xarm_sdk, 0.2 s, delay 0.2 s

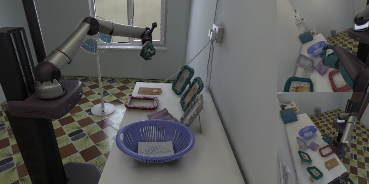R 540 286 289, 66 -50 -57, -56 -82 7, 0, tips 33 78 95, 29 110 121, 5 41 64, -10 38 59, -22 37 55. Camera 602 -779 617, -14 88 -45, 99 14 -2
arm.set_servo_cartesian([540.3, 286.5, 288.6, 172.9, -55.0, -28.4])
arm.set_gripper_position(0)
arm.move_thumb(32.9, 78.2, 94.6)
arm.move_index(29.0, 109.7, 121.0)
arm.move_middle(5.2, 40.5, 64.1)
arm.move_ring(-9.9, 37.9, 58.9)
arm.move_little(-22.1, 37.3, 55.1)

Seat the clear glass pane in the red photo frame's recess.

arm.set_servo_cartesian([522.5, 226.8, 251.2, 162.8, -41.9, -7.9])
arm.move_thumb(32.3, 78.9, 95.3)
arm.move_index(28.7, 110.0, 120.8)
arm.move_middle(5.2, 40.1, 64.7)
arm.move_ring(-9.9, 38.0, 58.8)
arm.move_little(-22.0, 37.4, 54.0)
